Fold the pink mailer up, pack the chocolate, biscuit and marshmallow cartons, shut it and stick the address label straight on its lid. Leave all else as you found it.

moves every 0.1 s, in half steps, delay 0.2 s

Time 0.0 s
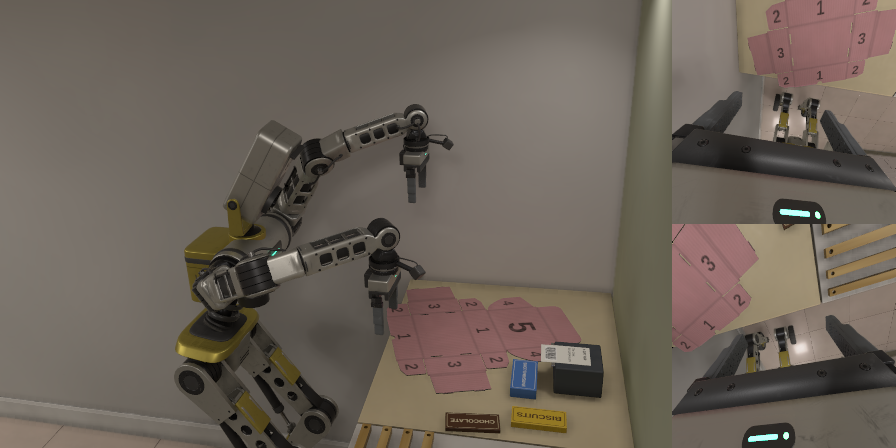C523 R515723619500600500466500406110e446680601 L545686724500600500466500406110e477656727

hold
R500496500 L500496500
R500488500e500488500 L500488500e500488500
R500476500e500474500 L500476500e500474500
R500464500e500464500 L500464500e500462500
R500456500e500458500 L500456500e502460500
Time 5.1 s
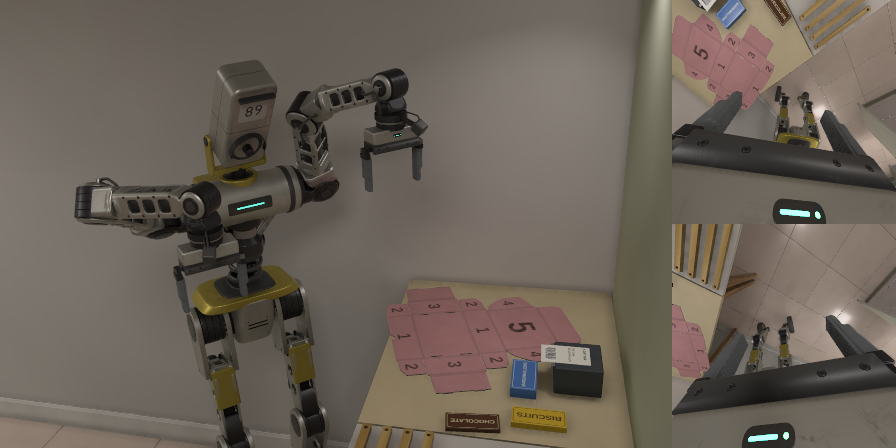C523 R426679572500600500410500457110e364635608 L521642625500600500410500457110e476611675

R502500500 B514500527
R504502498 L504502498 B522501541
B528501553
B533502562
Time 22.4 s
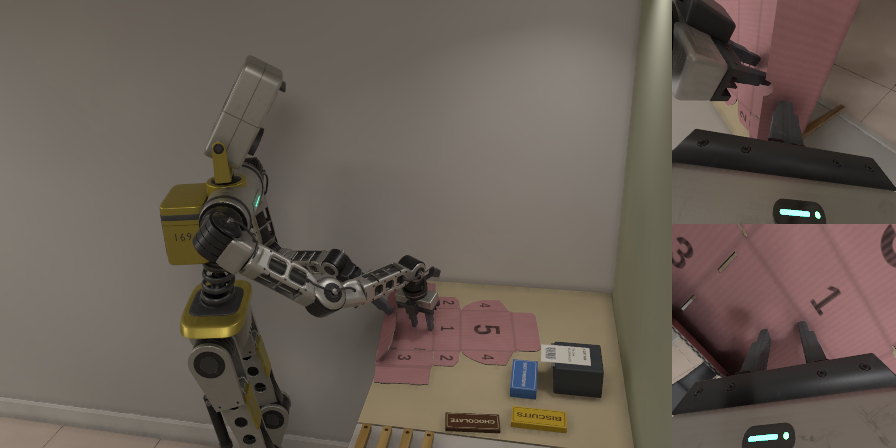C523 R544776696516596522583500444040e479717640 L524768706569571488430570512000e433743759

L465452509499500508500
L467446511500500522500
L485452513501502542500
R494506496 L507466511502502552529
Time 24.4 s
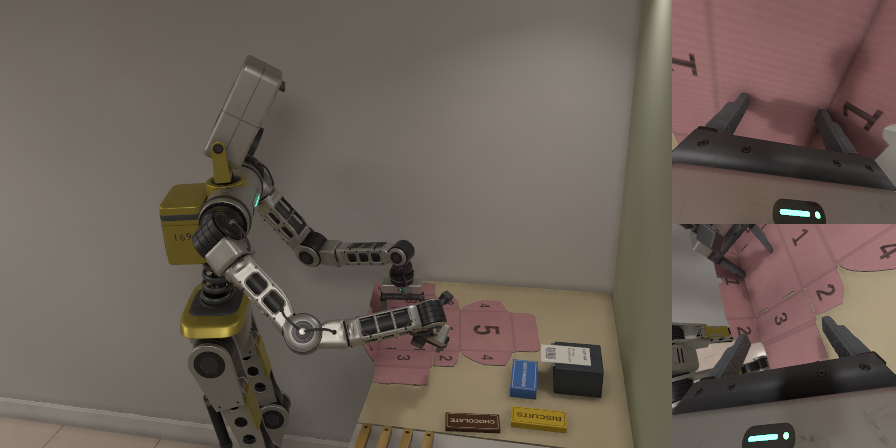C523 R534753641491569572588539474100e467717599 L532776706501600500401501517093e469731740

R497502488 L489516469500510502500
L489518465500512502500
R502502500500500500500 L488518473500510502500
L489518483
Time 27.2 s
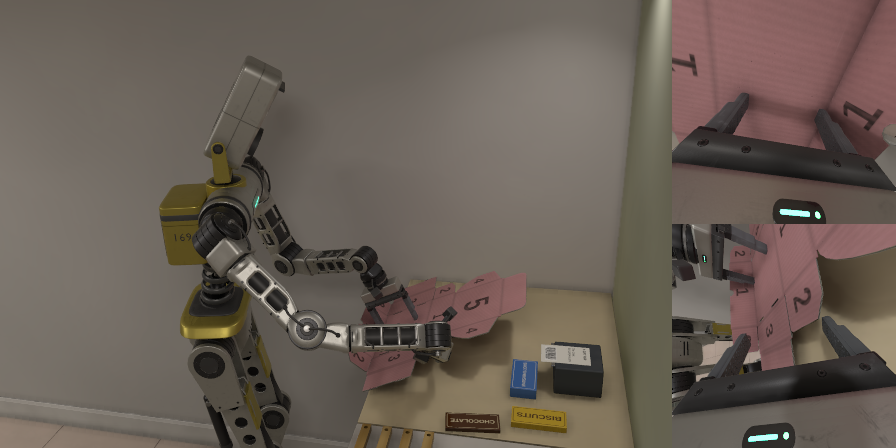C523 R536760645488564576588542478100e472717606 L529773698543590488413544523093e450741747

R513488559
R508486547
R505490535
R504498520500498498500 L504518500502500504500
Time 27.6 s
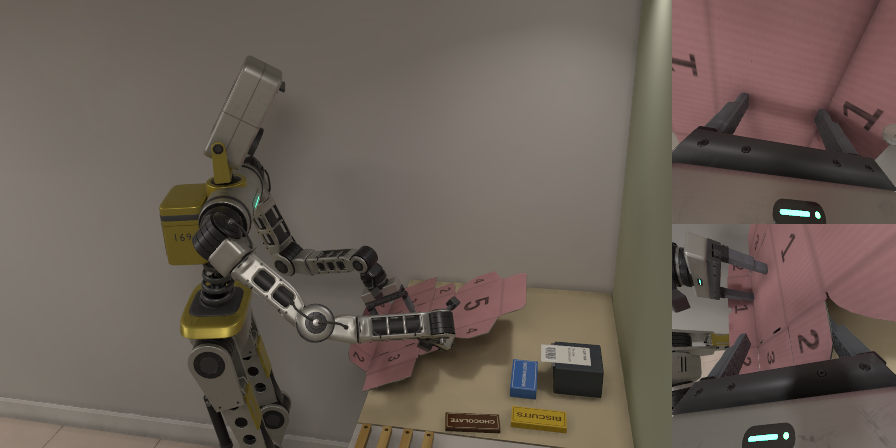C523 R539759657488565576588542478101e474717611 L529773698543590488413544523093e450741747

R505506508500498494500 L504520500503500510500
R504512500499498490500 L504522500504500520500
R504514500497498488500e489506489 L504524500508500529500
R502516500497500486500 L504526500509500531500
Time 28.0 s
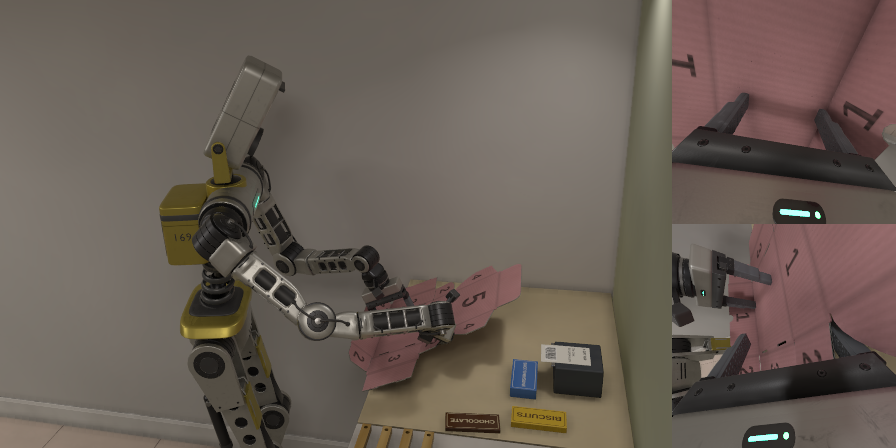C523 R541759661490565575589540477101e474718612 L529774698538592489411540523093e453740746

R500516500497500486500 L502526500509500533500
R496520500497498486500 L500528502509500533500
R494520501497498486500 L500528502509500533500
R494516501497500488500 L498526502508500527500
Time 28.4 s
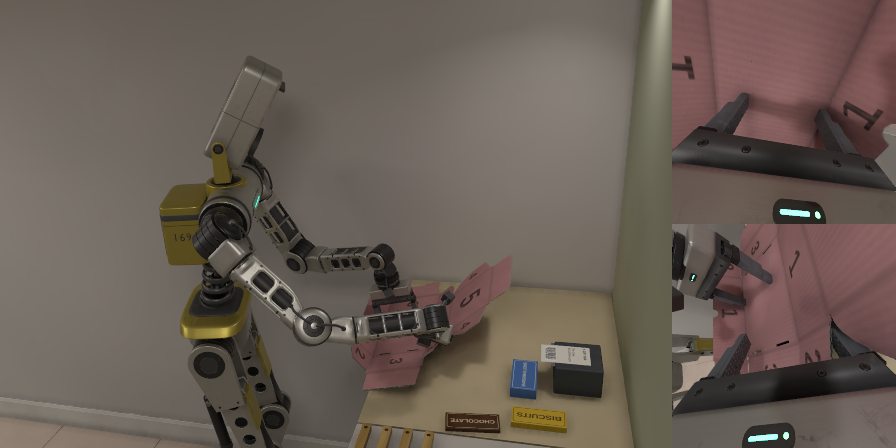C523 R540763661496568573592531476101e471721610 L530775698517598495405518525093e463735740

R494512503497500490500 L498524502504500520500
R492506505497500488500 L496522502
R487504511496498482484 L496522502501502506500
R482508519494498475500
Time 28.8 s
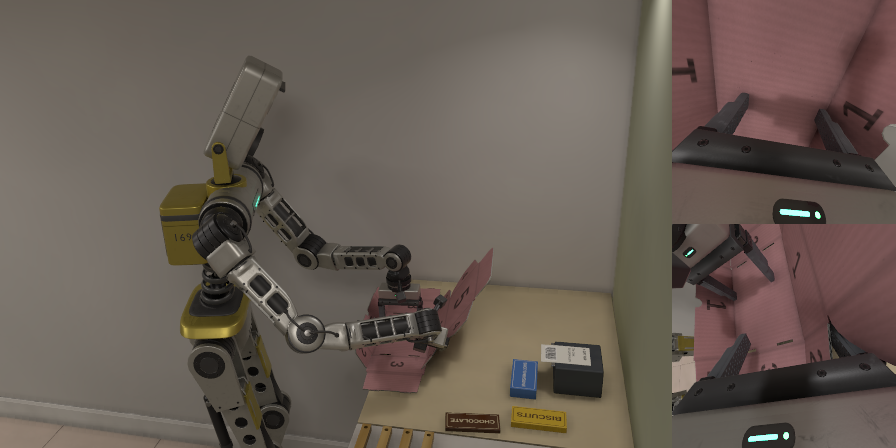C523 R539766662502569572594522476101e466724608 L530776698501600499403501525093e469730736

R486514525494498473460
R500516520495496484472
R517514513499496494467
R530512504
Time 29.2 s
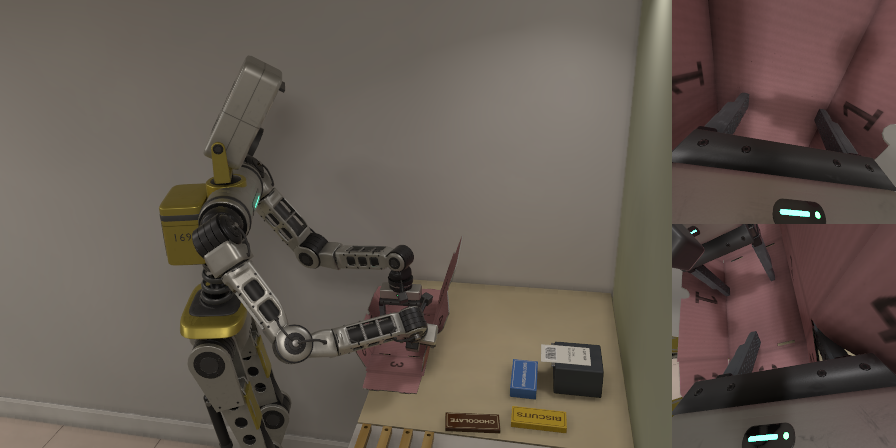C523 R537767663516571569596504474058e459728606 L530776698501600500403501525093e469730736

R528512504500496504487
R526510498
R518508499
R510504501
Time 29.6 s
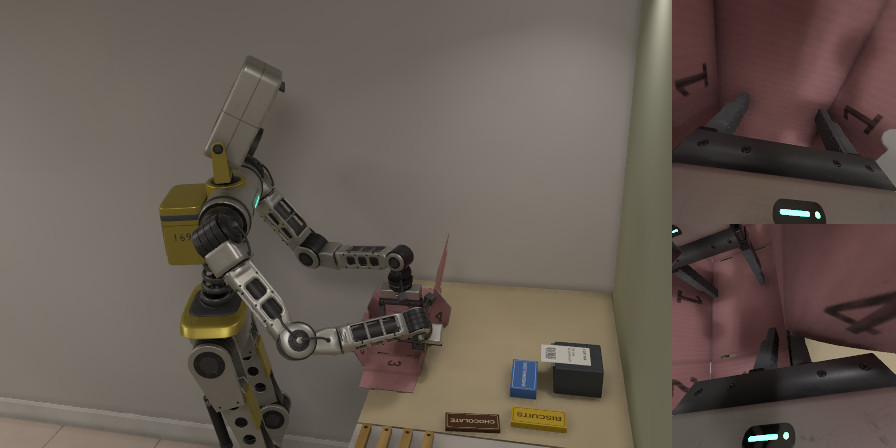C523 R543768663516571569597503475016e465725609 L530776698501600500403501525092e469730736

R504504502500498500500
hold
R502504500498498500484
hold
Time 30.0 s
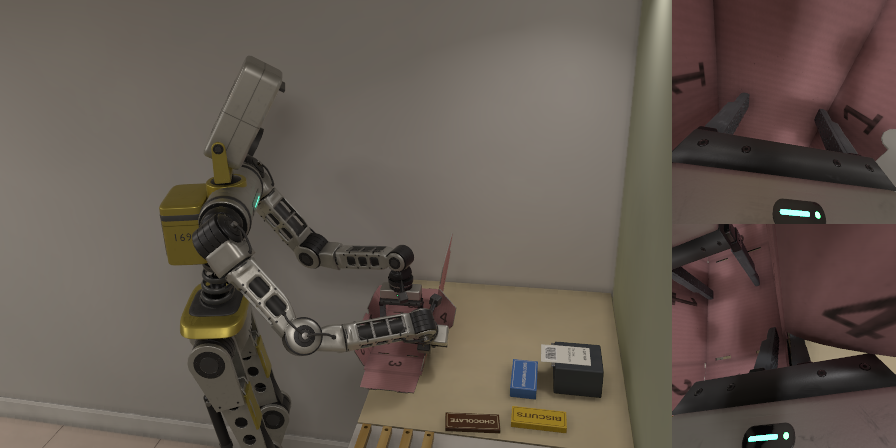C523 R545769663515570570597503475016e466725610 L530776698501600500403501525092e469730736

hold
R502504498498500502500 L494520501
hold
hold
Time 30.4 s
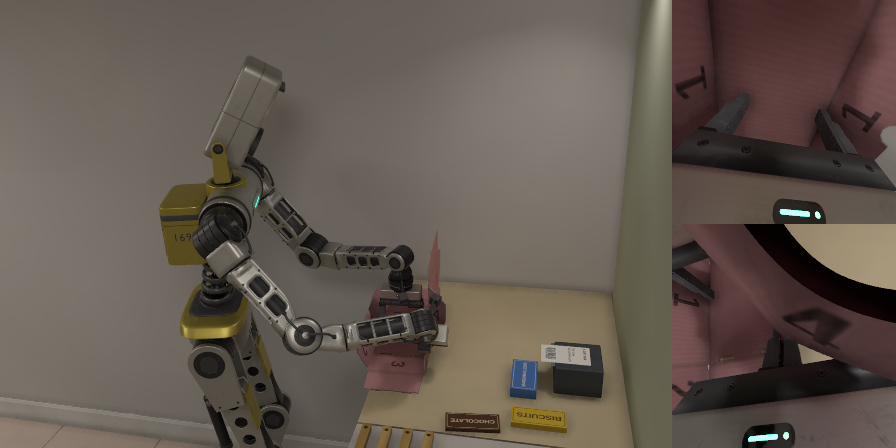C523 R545769663515570570597503476002e466725610 L530776698501600500403501525093e469730736

hold
hold
R502506498
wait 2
L494508501
L494492501500502502460
L496460502494502500460
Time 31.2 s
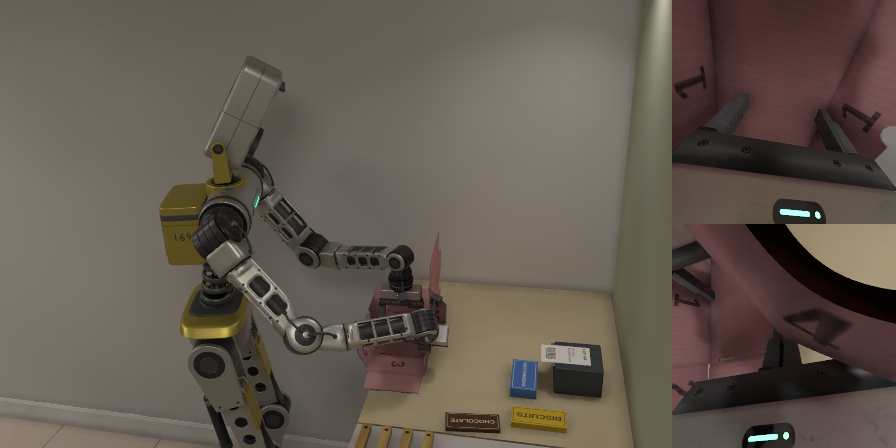C523 R545769663514570570597504476002e467725610 L530776698500600500403500525093e469730736

L502424500484500497460
R497508494 L506406502474500498460
R493508487 L513406511464500497460
R488508477498502500500 L527426532458498495477
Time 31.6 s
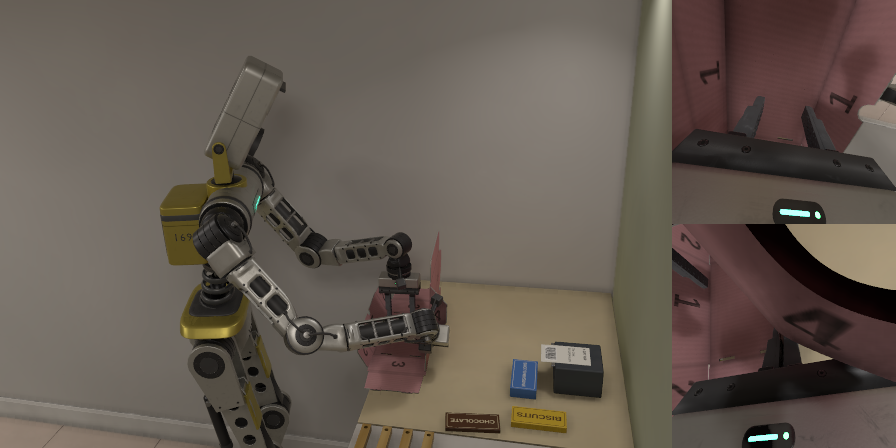C523 R545769663514570570597504476002e467725610 L530765698501600492403503525038e469730737

R484508471 L542450552454494492500e497504534
R483510466498502500500 L555470567452492492500e497502538
R483510466498502500500 L562486573452492492500e503496540
R483510464498502500500 L571510568461490489500
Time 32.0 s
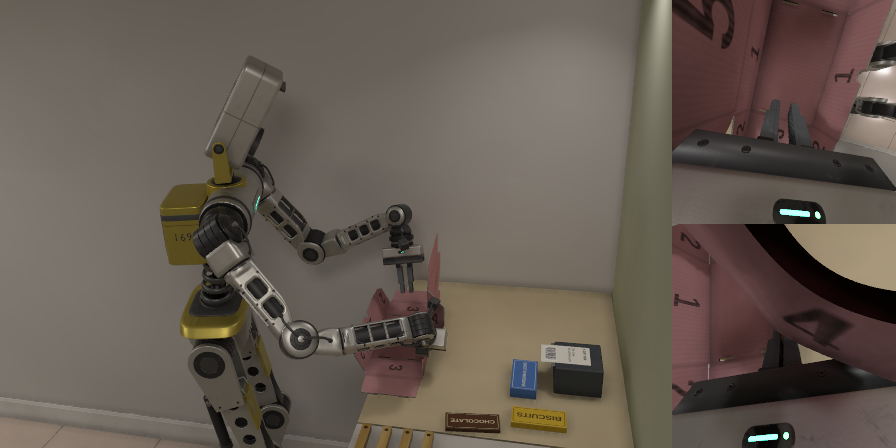C523 R542769658515570570597504475002e463725606 L538750708508590457403517518011e470730745

R483512468 L580532553469488485500
R486512473498502500500 L582554533481486482500
R490512481 L577570512491486483500
L557570489497490486500
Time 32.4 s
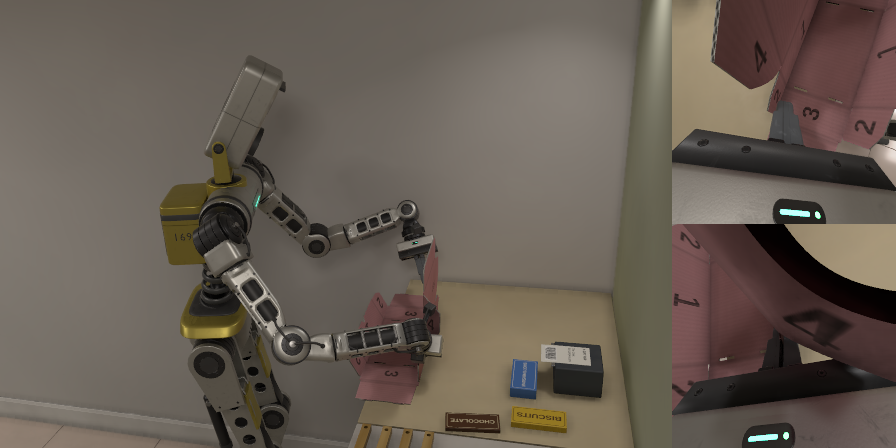C523 R539769652516570569596503474002e460726603 L552754719518577439404528507000e471729751

R496512496 L533562467499492490500
L498544456
L465528457502498498500
L442514469
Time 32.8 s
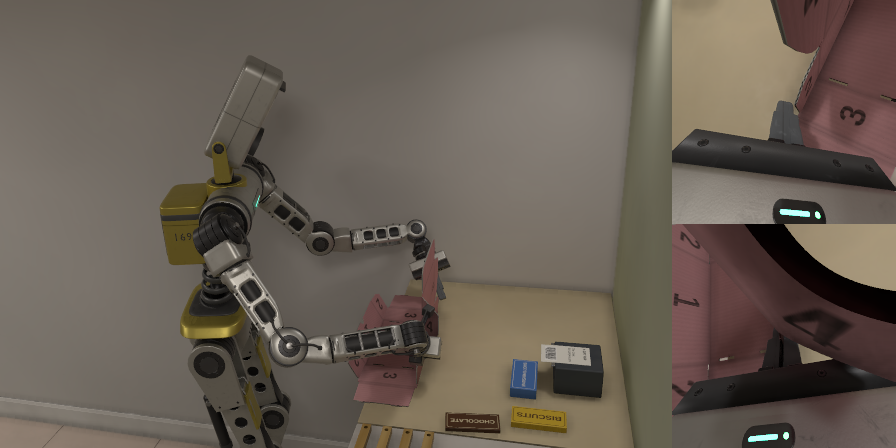C523 R539769650517570569596503473002e458726601 L561768715529573438407537499000e473727748

L428510474
L429510464e434540478
L440510451
L455510436
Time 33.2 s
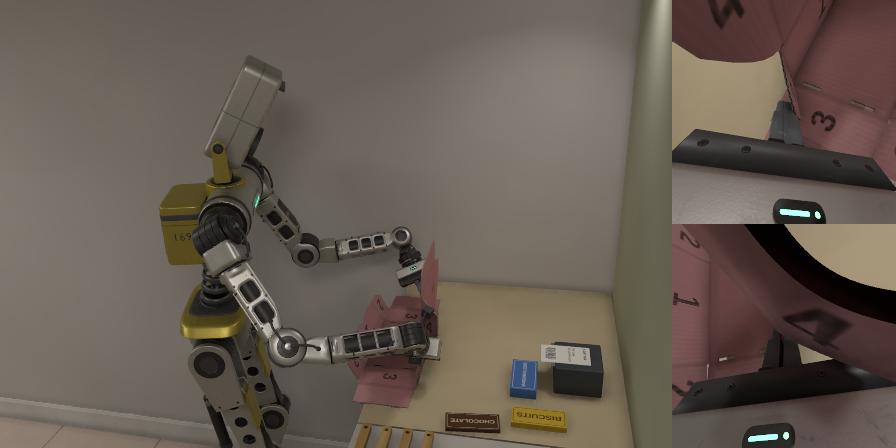C523 R539769649518570569596502472002e458726601 L549768710531573438407538498000e460736746

L474504430
L497502434
L517500441
L524500458
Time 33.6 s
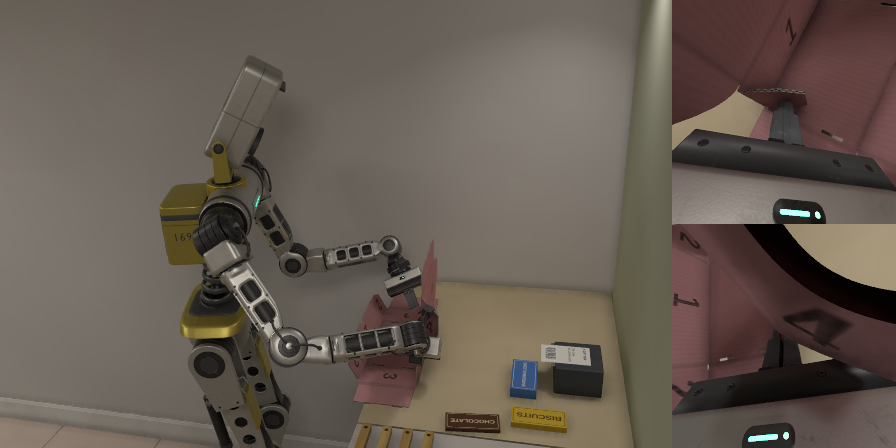C523 R539769650517570569596503473002e458726601 L543770697530573438407537499000e455738739

L516498477
L496488496
L475476512
L454462528e459520509
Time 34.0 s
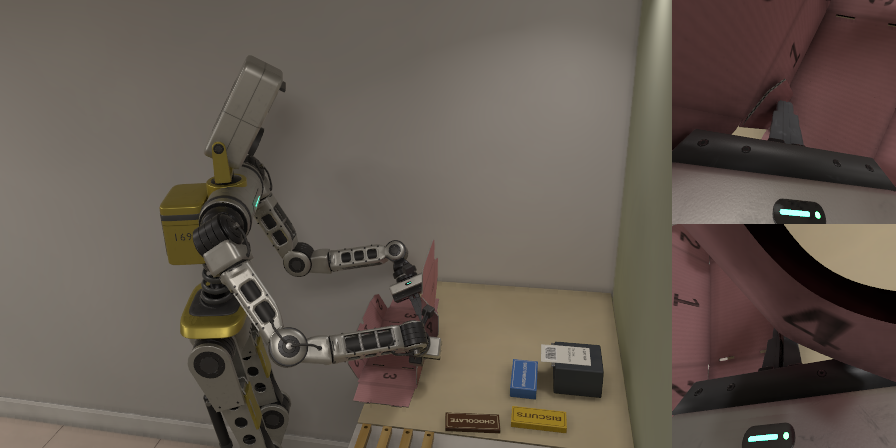C523 R539769650517570569596503473002e458726601 L545768691529573438407537499000e458737736

L439448539
L436444551
L437450561502500500500
R498512500 L436470569508502499500
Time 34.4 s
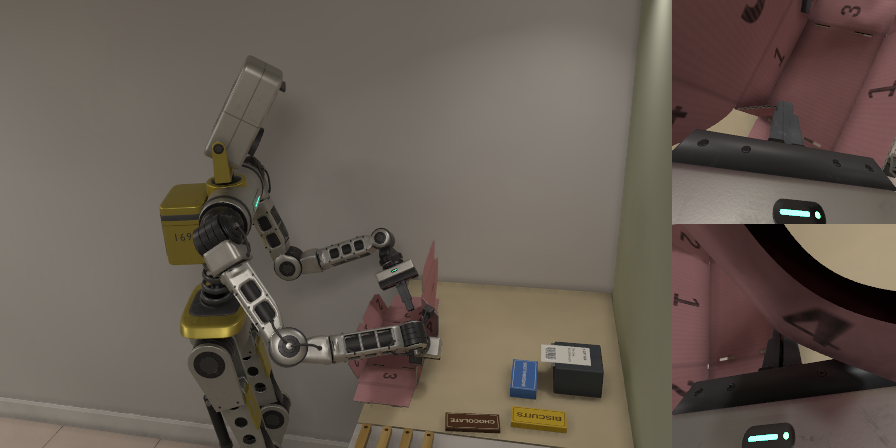C523 R539769650517570569596503473002e458726601 L533758699530573438407537499000e449741739

L432492571514502497500e445514538
L428512570520502496500e433514537
L428526568524502496500e424510540
L432536565524500496500e422504540
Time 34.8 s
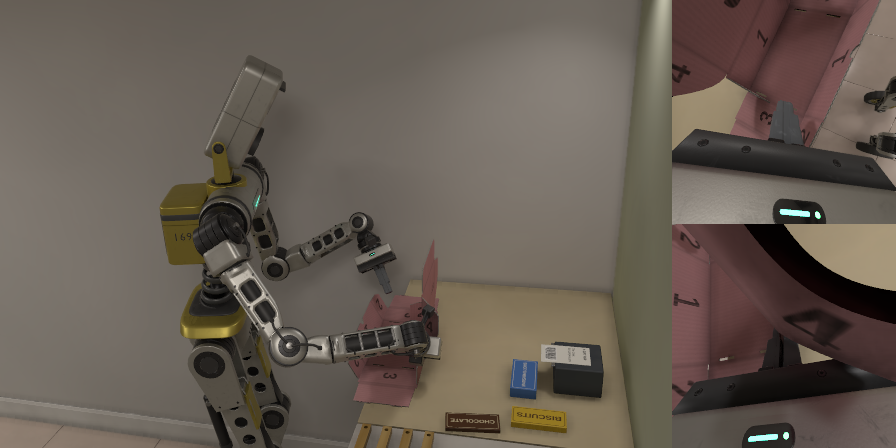C523 R539769650517570569596503473002e458726601 L519755714532578446408540503000e436744747

L445542554522500496500
L476552526514502497500
L510556497
L538542483502500500500
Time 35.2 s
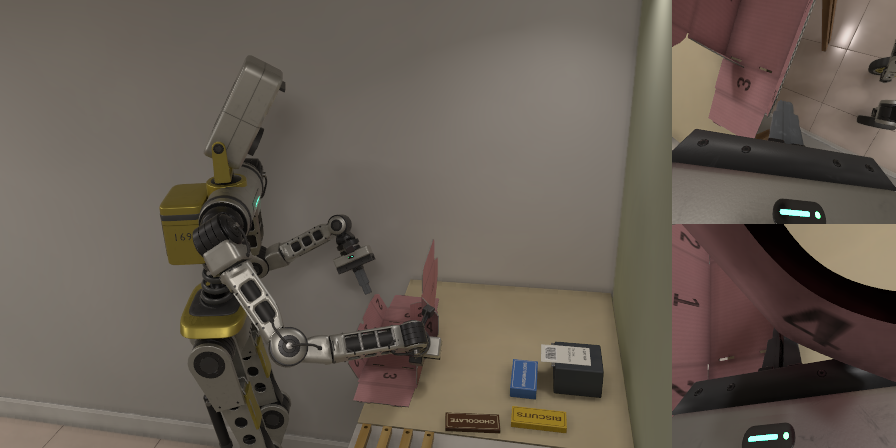C523 R539769650517570569596503473002e458726601 L508762724534584457409541509000e424745754

L550518478
L552494472e554500476
L549480466e555498470
L539478447
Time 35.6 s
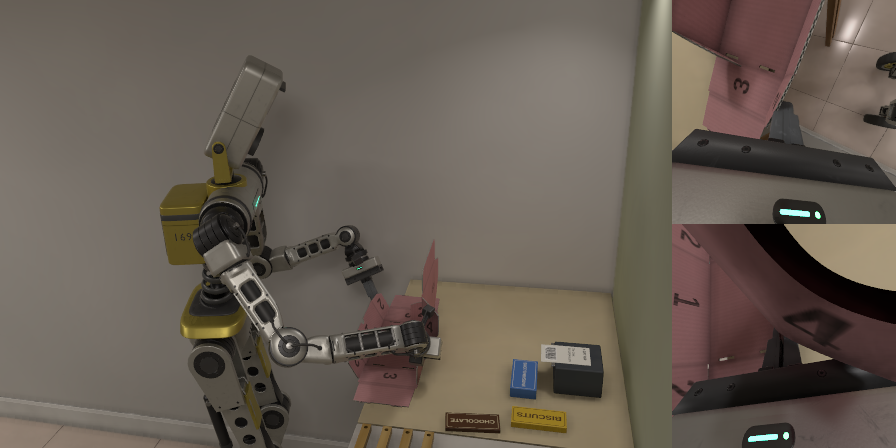C523 R539769649518570569596503472002e458726601 L517769720534585459409541510000e430745752

L523482438
L501490436
L483498438
L468508449
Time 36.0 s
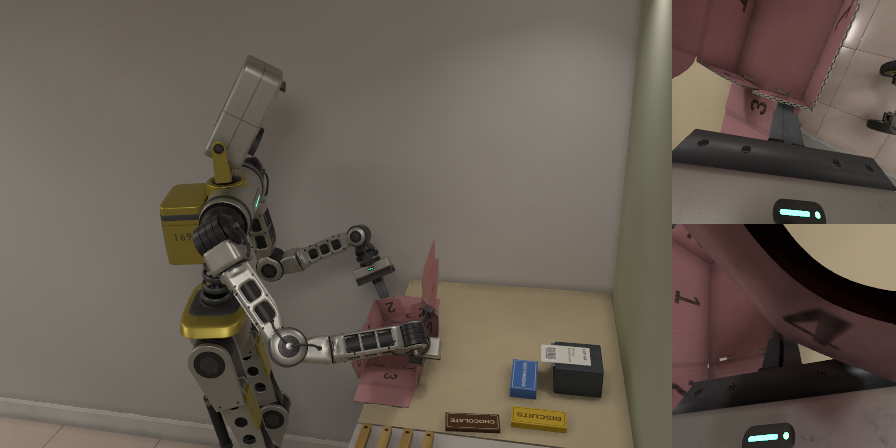C523 R539769650517570569596503473002e458726601 L522765708534585459409541510000e437744745

L461514465
L463516481e469504511
L475508492e482502521
L486488499e497500514
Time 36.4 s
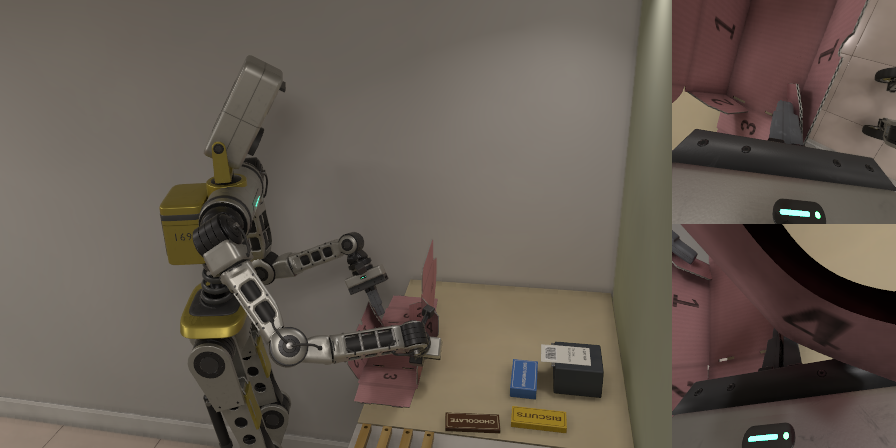C523 R539769650517570569596503474002e458726601 L514767700534584458410542510000e431745743

L492462501
L497436514502500498500
L499426532504500496500
L507452565511498493500e512498527
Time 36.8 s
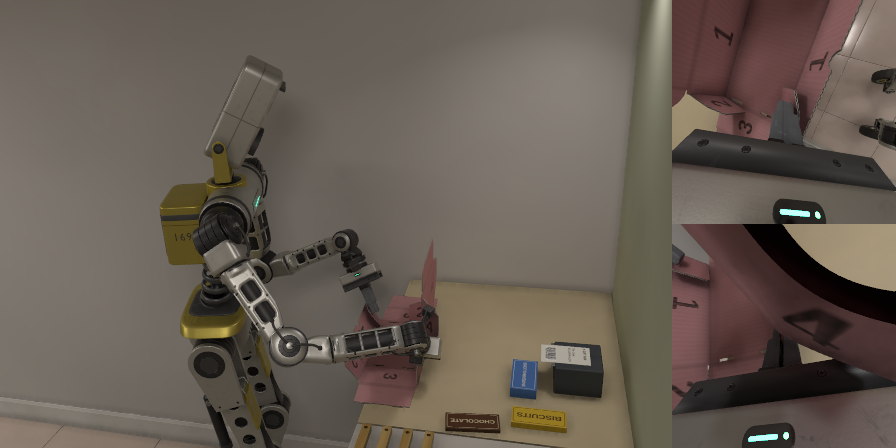C523 R539769650517570569596503473002e458726601 L512760701535584459410542510000e432745745

L511490591515498487500e488500547
L506518603513496483500e457498561
L496532600509496483500e431494562
L486544593504496480500e411488555
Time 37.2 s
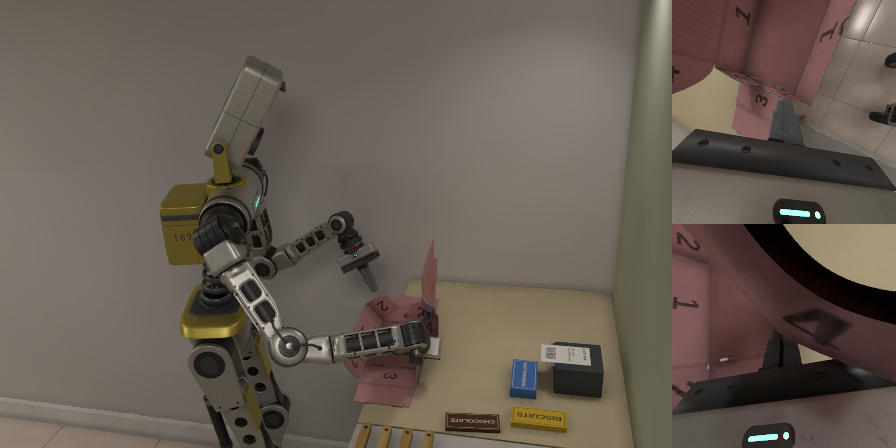C523 R539769650517570569596503473002e458726601 L513755719543584467414549512000e429745755

L483556583500496480500e400484544
L493574560498496478500e412482525
L507590537496496478500e435486505
L523596516496494478500
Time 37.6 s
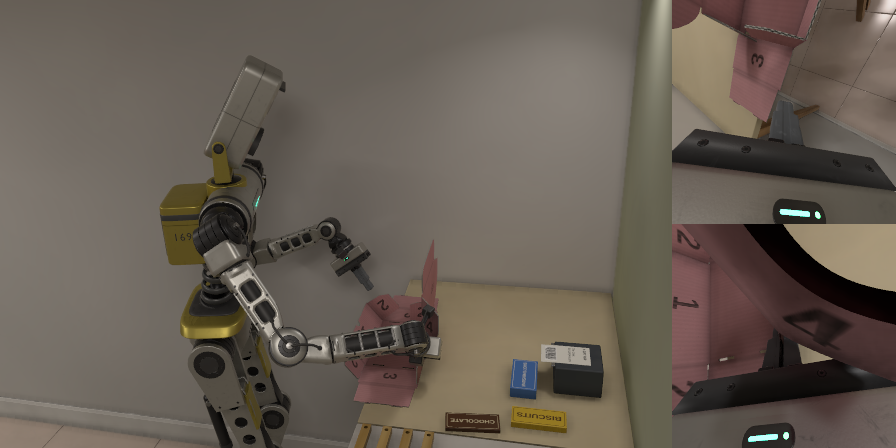C523 R539769650517570569596503473002e458726601 L510764735554578469420560511000e415742763

L540588499496494480500
L558566483497496486500
L566540475499498492500
L556516481e552514478
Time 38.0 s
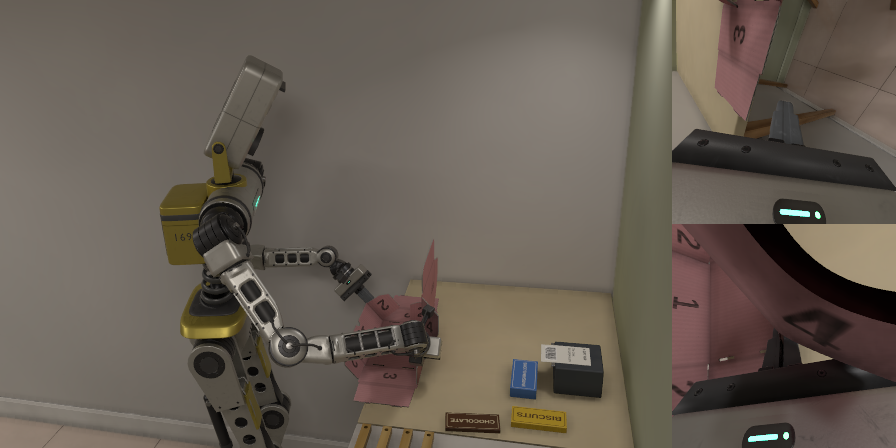C523 R539769650517570569596503473002e458726601 L518785737567567469431572506000e410742762

L537504489e533508485
L517500493e517504491
Le504500498
hold
